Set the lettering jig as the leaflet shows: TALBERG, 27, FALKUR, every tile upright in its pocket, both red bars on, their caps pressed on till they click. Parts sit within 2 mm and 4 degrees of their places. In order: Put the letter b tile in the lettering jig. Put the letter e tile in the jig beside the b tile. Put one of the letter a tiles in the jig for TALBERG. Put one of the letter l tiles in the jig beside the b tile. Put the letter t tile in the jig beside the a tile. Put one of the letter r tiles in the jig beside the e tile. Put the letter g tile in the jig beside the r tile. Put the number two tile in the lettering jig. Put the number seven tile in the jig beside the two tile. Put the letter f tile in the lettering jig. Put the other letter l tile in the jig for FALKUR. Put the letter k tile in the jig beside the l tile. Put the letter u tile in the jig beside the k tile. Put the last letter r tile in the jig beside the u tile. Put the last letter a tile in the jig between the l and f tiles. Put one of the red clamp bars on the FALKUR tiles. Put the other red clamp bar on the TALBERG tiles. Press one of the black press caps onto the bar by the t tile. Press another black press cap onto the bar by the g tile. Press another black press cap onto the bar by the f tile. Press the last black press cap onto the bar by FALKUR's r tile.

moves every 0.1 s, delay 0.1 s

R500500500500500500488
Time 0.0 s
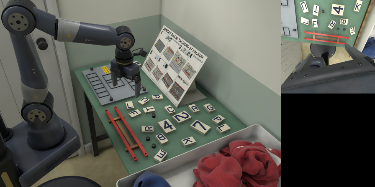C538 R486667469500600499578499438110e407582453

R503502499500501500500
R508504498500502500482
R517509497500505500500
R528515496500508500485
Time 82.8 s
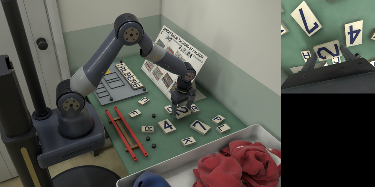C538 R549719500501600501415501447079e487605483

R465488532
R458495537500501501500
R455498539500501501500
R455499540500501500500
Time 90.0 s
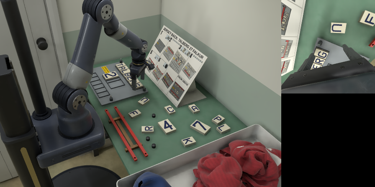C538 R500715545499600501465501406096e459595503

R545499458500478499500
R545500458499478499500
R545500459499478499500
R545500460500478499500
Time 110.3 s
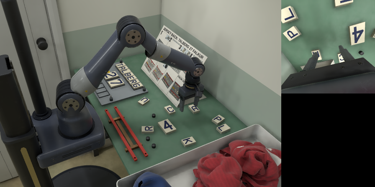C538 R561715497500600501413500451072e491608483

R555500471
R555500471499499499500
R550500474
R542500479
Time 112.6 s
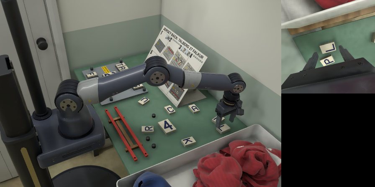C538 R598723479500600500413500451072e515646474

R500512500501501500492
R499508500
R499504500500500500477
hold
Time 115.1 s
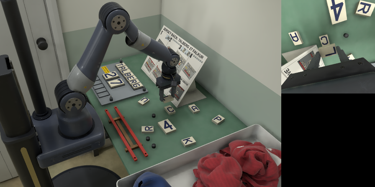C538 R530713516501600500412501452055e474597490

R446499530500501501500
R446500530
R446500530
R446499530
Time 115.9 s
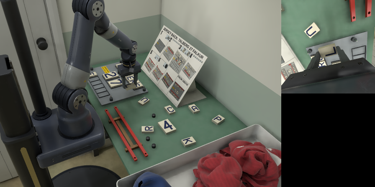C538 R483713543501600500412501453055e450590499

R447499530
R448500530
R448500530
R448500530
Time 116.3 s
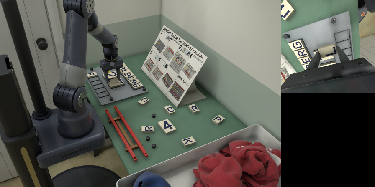C538 R459713556501600500411500454055e441590504

R455503526
R465508520
R476514514
R486517508501501500500
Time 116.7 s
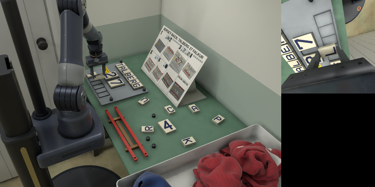C538 R439715567500600500411500454055e433593511

R494513504
R499508501
hold
hold
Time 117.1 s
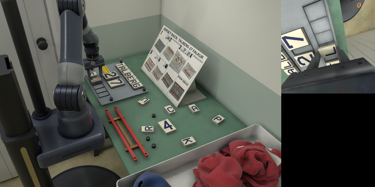C538 R435721569501600501411501455055e431596516

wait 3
R501500499
hold
R501500498
hold
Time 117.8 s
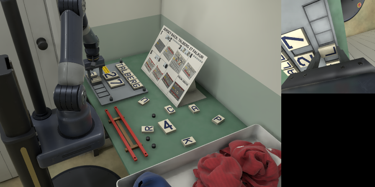C538 R436722569500600501411501455055e431596517

hold
R500502500
R500506500
R500507500
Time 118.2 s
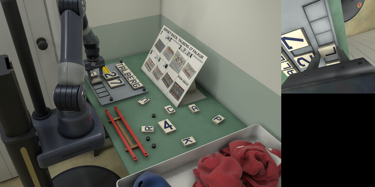C538 R436722569500600501411501455055e432596517

R500506500
R500505500
R500505499
R500503499
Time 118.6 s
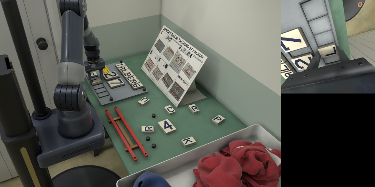C538 R436725569500600501411501455055e432598519

R500502499
hold
hold
R500500499499500500514
R500500499499500500509
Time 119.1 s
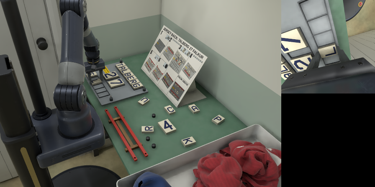C538 R436726569501600501411501455055e432598520

hold
hold
hold
hold
R500495499
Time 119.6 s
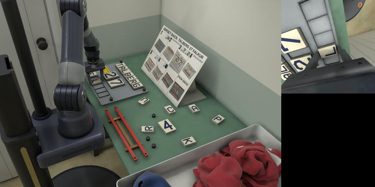C538 R436726569501600500411500455064e432598520

R500489499
R503482497501500500508
R507475493
R514477486
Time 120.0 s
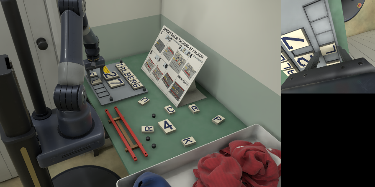C538 R436721569501600501411501455069e432596517

R523485478
R532494469
R539498462
R544499458500501500500
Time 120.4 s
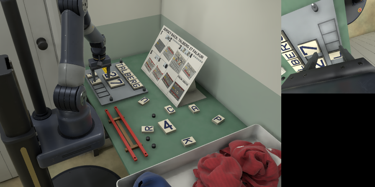C538 R448715558500600501411501455072e435591507

R546499456
R545500456
R546500455
R547500455499501499500
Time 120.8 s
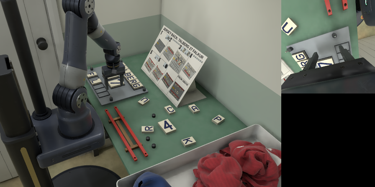C538 R468715539500600501410500456072e443588497

R547500456
R546500457
R546500455
R546500455500501499500
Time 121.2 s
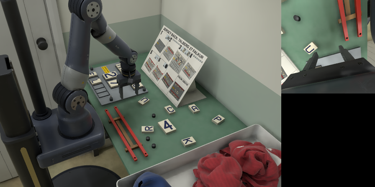C538 R488715520500600501410500456072e451587489

R546499457
R547499457
R547500455
R546500456
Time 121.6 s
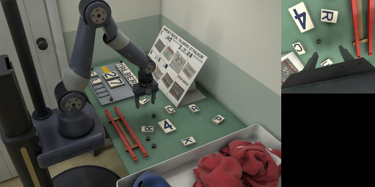C538 R509715501500600501410500457072e460588482

R546500457499501500500
R547500456
R547500456
R547500456
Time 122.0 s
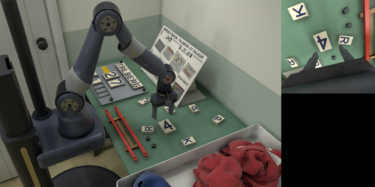C538 R529715482499600501409500458072e472592475

R546500457
R543500459500501499500
R535500466
R527503474
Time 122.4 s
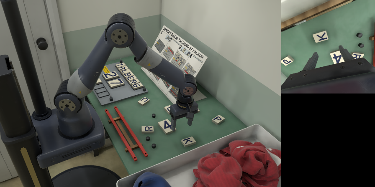C538 R548715464500600501409500459072e483600467

R518507484499500499500
R509509492
R503508497
R500505500
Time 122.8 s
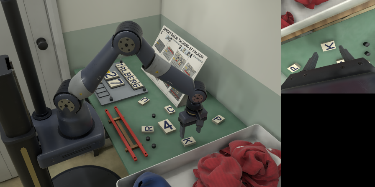C538 R555718458500600500409500459072e490605463

hold
R499500500
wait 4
R498500500
hold
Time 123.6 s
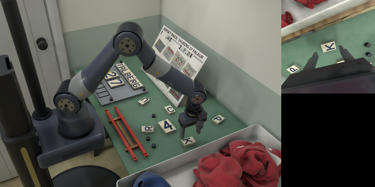C538 R555719458500600500409500459072e490606463

hold
hold
R499504500
R499509500
R499515500500501500500
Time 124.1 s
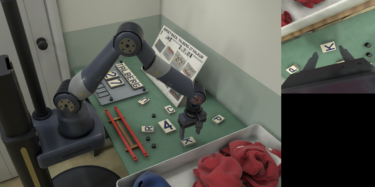C538 R554721458500600500409500459072e491606463

R499517500
R499515500
R499512500500500500492
R499507500
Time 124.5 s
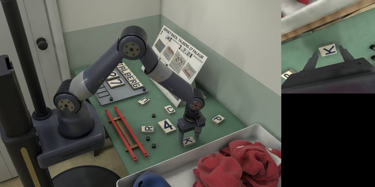C538 R554728458500600500408500460072e494609463

R499504500500500500481
hold
hold
hold
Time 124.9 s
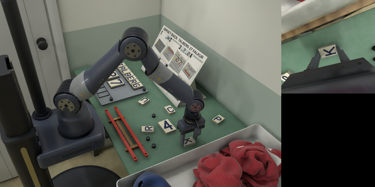C538 R554729458500600500408500460055e495610463

hold
R499494500500500500490
R499486500
R495473504
R489465509
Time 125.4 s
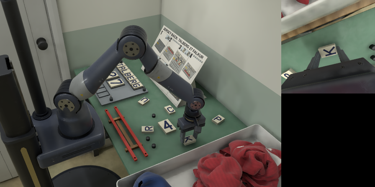C538 R554725458500600500408500460055e494609463

R479469518
R470478527
R461489534
R455496540500499500500
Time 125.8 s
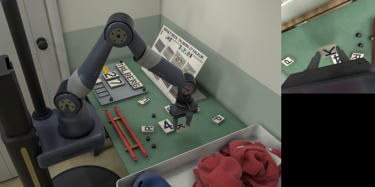C538 R544714467500600500408500460055e482599467

R453499543
R452500543
R452500543501499501500
R452499543
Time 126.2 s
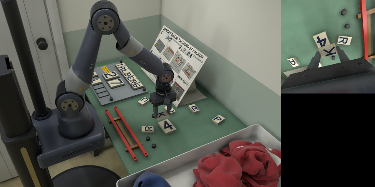C538 R523713486501600500409501459055e469591475

R452499543
R452500543
R452500543501499501500
R453500543
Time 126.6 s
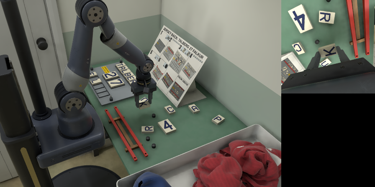C538 R502713505501600500409501458055e457587481

R452500544500499501500
R452499543
R453499543
R453500543501499501500
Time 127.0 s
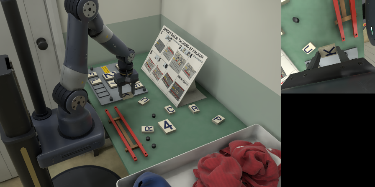C538 R480713524501600499410500457055e448586487

R453500543
R453500543
R453499544501499501500
R454500543
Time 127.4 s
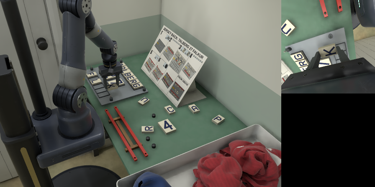C538 R459713543501600500410501456055e441586495

R460504537
R466508531
R477513522
R486516514
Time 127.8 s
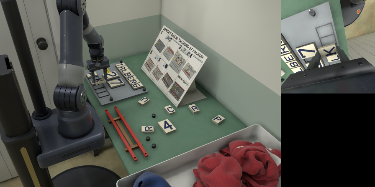C538 R443716558500600500411500455055e435590505

R494514507500500500500
R499509502
hold
R500500499
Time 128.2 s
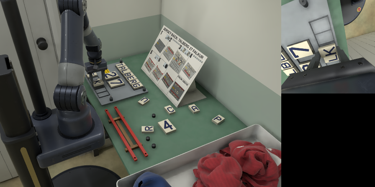C538 R440721560500600500411500455055e434593512

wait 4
R501500499
hold
R501499499
hold
hold
hold
R500503499
R500506500
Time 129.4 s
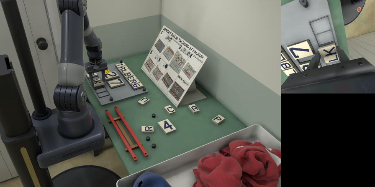C538 R440721560500600500411500455055e434593512

R500507500
R500506499
R500505499
R500504499
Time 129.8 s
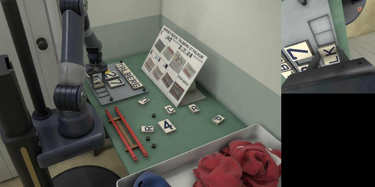C538 R440724560500600500411500455055e434595514

R500503499
R500503499
hold
hold
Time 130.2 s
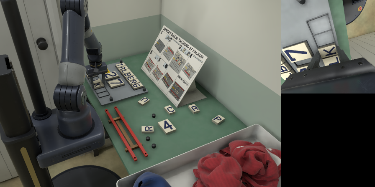C538 R440726560500600500411500455055e434595516

R500500499500500500514
R500500499500500500509
hold
hold
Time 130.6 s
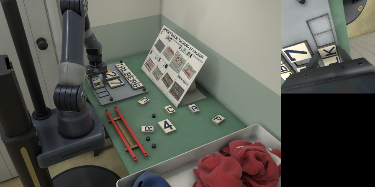C538 R440726560501600500411501455065e434596516

hold
hold
R500495499
R500489499
R503482498500499500508
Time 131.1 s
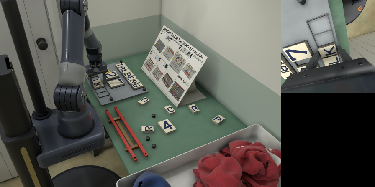C538 R440725560501600500411501455064e434595515

R507476496
R515478492500497501500
R525486487500496501500
R536493481500494500500
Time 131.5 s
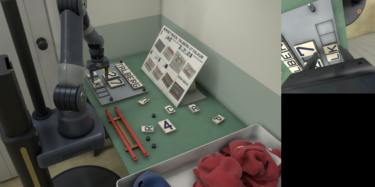C538 R445716558500600500412500452072e435591508

R545497477500493499500
R550499475500492499500
R552500473500491500500
R553500472500491500500
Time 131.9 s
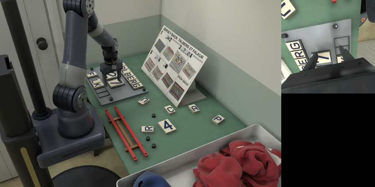C538 R465715548500600500418500442072e442589502

R553500473500492499500
R553500474500491499500
R552500474500491499500
R547500476500492499500
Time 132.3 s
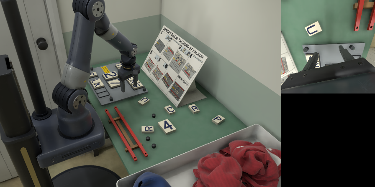C538 R488715537500600501427500432072e452590497

R539500480500494499500
R528503486499496499500
R517508492499497499500
R509509496
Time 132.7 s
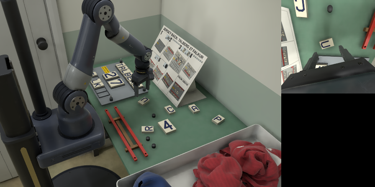C538 R503716530500600500432500426072e461592495

R503507498
R501505499
hold
hold
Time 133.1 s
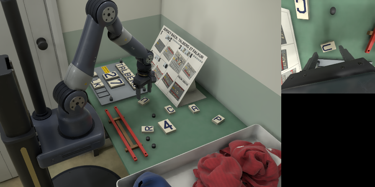C538 R505719529500600500433500426072e464594496

hold
R499504499
R499510499
R500515499
R500517499
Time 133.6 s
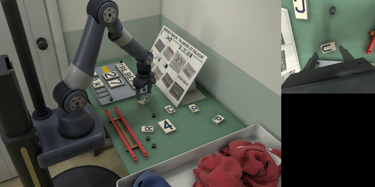C538 R505721529501600500433500426072e465595497

R500515499
R500511499500500500492
R500508499
R500505500500500500478
